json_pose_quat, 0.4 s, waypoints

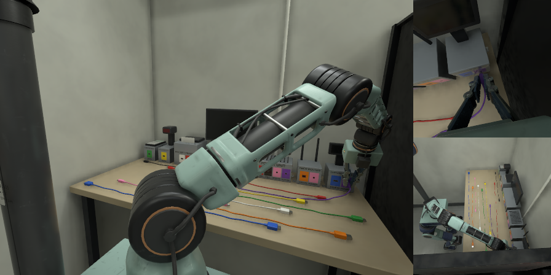R 671 -399 57, 49 0 -87, 0 -100 0, 11. Base. Camera -218 -167 363, 91 37 -19, 38 -92 2
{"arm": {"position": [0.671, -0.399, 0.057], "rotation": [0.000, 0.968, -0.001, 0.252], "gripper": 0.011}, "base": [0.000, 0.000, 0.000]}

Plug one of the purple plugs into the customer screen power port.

{"arm": {"position": [0.685, -0.398, 0.059], "rotation": [0.001, 0.965, -0.004, 0.261], "gripper": 0.000}}
